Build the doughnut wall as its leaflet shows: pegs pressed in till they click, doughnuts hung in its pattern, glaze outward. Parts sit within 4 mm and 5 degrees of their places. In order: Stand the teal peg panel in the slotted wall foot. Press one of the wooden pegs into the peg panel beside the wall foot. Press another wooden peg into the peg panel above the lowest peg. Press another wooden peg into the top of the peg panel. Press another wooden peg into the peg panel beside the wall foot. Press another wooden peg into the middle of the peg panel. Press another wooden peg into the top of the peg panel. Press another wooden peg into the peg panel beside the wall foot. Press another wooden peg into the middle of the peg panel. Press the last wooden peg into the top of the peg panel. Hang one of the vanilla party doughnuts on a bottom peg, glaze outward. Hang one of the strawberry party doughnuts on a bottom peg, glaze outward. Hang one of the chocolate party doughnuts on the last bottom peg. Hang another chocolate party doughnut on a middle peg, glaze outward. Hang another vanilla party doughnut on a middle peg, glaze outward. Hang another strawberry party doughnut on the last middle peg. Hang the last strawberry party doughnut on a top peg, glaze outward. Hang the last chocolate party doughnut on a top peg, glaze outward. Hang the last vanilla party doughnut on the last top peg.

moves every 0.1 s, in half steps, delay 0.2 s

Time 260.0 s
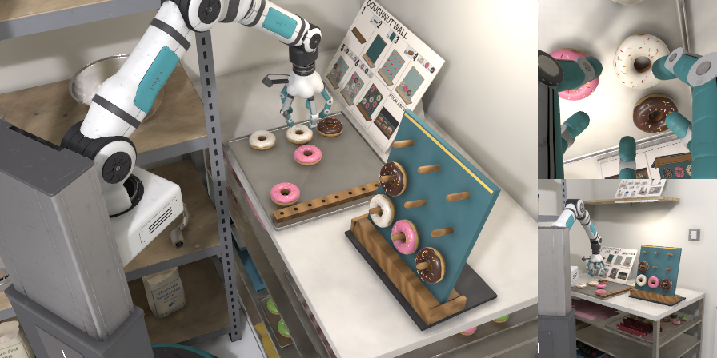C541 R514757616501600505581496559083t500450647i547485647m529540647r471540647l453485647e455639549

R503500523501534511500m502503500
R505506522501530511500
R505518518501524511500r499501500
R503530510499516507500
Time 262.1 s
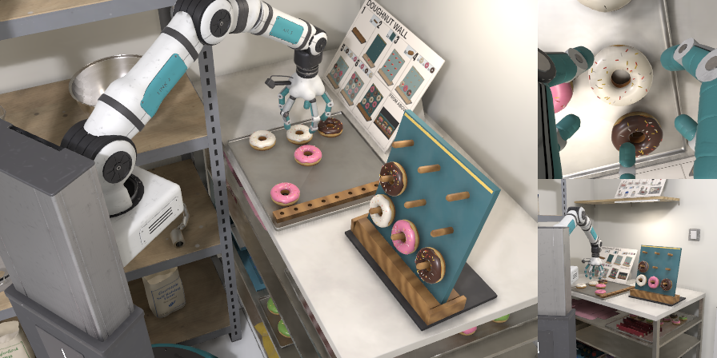C541 R513765623494600503573502568100t500442647i555482647m534547647r466547647l445482647e459650555

R493498495500466496500
R494498494500466496500
R494496494500466496500
R493498495498466496500
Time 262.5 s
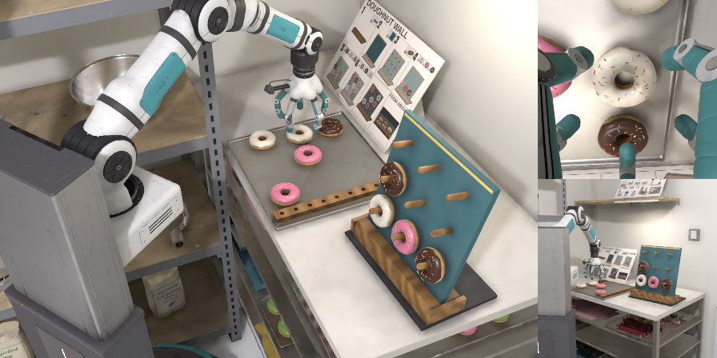C541 R512765622496600502553500585100t500442647i555482647m534547647r466547647l445482647e457649555

R493498495498466496500
R495498496501476497500
hold
hold
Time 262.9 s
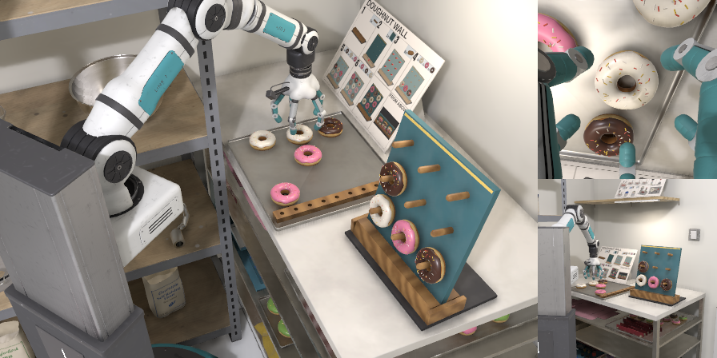C541 R511765622499600500530500595100t500442647i555482647m534547647r466547647l445482647e456647555

hold
R501520497497500499500t500503500i497501500m498498500r502498500l503501500
R501540497t500505500i495501500m497496500r503496500l505501500
R501550497
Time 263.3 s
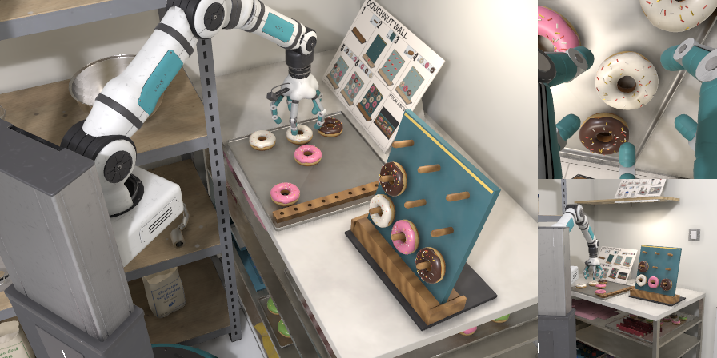C541 R511765622500600501526499597100t500442647i555482647m534547647r466547647l445482647e456647555

R502544499t500505500i495502500m497496500r503496500l505502500
R501534497t500505500i495502500m497496500r503496500l505502500
R499520498t500505500i495502500m497496500r503496500l505502500
R499510498t500506500i495502500m497496500r503496500l505502500
